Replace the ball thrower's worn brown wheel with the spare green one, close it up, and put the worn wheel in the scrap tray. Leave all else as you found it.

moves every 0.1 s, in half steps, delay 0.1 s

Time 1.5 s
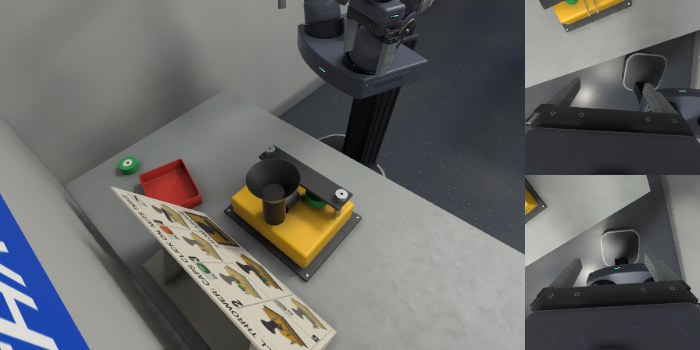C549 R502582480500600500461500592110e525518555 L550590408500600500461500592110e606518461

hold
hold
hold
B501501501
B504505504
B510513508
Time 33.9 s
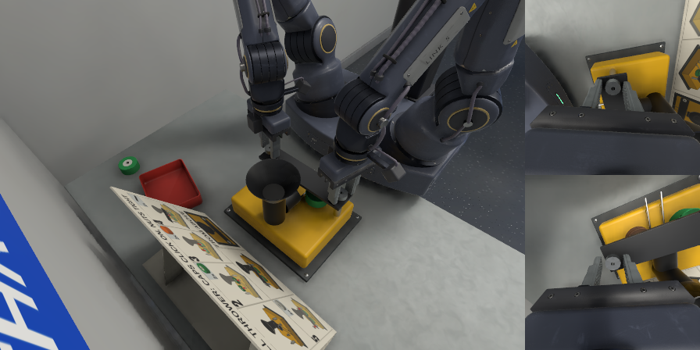C549 R497633384500600500542500409036e484525443 L535633348500600500410500457036e581516371

R502500502500612500500 L500498500500612500500
R502500502500612500500 L502498502500612500500
R502498500500612500500 L502500502500612500500
R502498502500614500500 L502500502500614500500
R500498502500612500500 L500498502500610500500
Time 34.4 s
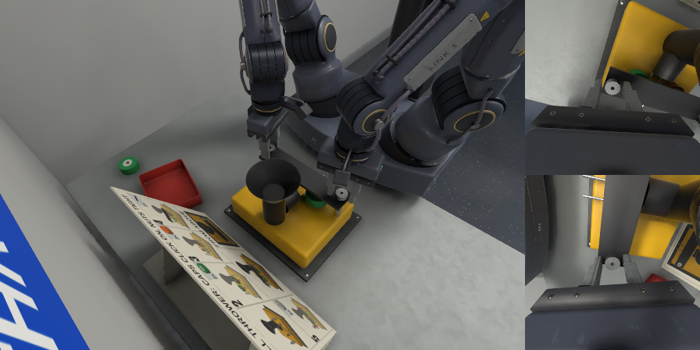C549 R497633384500600500442500418036e490522442 L535633348500600500418500558036e585517362

R500500502500614500500 L500498502500614500500
R502500502500612500500 L502500502500612500500
R502498502500610500500 L502500502500610500500
R502498502500614500500 L502498500500614500500
R502500500500614500500 L502498500500614500500
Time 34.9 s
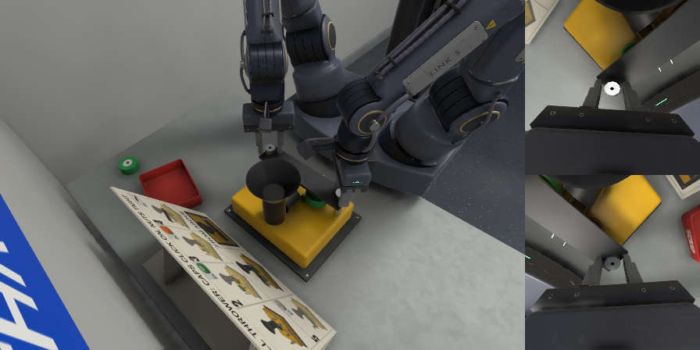C549 R497633384500600500400500507036e495520441 L535633348500600500507500600036e588518356

R500500500500612500500 L500500502500614500500
R500498502500612500500 L500500502500612500500
R502498502500614500500 L502498502500614500500e504504487
R502500502500612500500 L502498502500612500500
R500500502500612500500 L502500502500612500500
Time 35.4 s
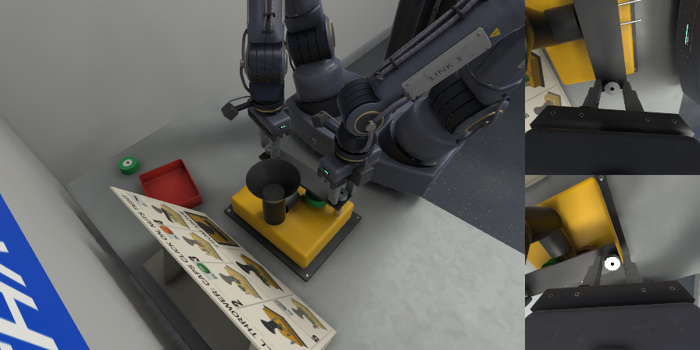C549 R497633384500600500458500591036e501518439 L535633348501600500591499542036e590519351

R500498502500614500500 L500500502500614500500
R502498502500606500464 L500498502500606502464
R502500502500578500500 L502498502500576502500
R502500502500544500500 L502500502500542500500
R500498502500518500500 L500500502500520500500
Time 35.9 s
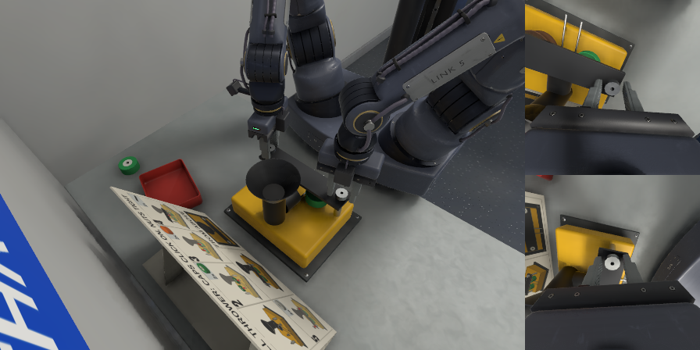C549 R497633384500600500548500587036e507517436 L535633348500600500588500452036e592521347

hold
hold
hold
hold
R500500502500458500500 L502500500500456500500
R500500502500416500500 L502500500500414500500
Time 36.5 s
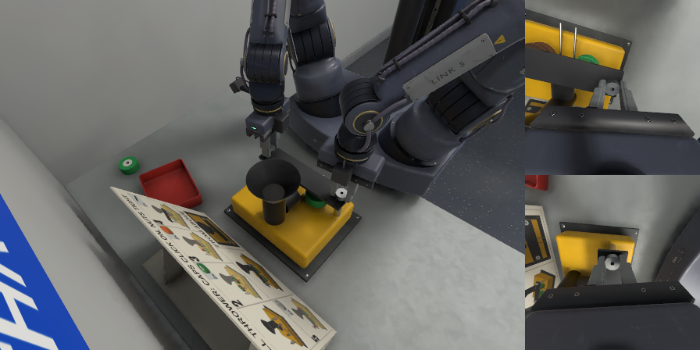C549 R497633384500600500555500583023e507517436 L535633348500600500583500444023e592521346

R500500502500396500500 L502500500500396500500
R500500502500396500500 L502500500500396498500
R500500502500396500500 L502500500500394498500
R500500502500398500500 L502500500500394500500
R500500502500396500500 L504500499500394500500
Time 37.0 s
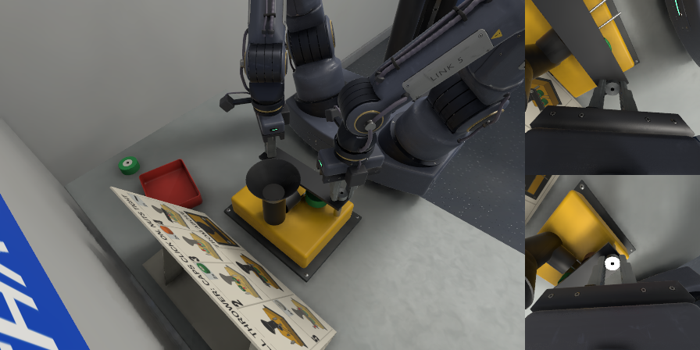C549 R497633384500600500471500596023e501518438 L534633348500600500596500528023e590520350

R500500502500394500500 L504500501500394498500
R500500502500396500500 L504500501500394498500e489492524
R500500502500396500500 L504500501500394500500
R500500502500396500500 L504500501500396500500
R502500502500398500500 L504500501502396498500
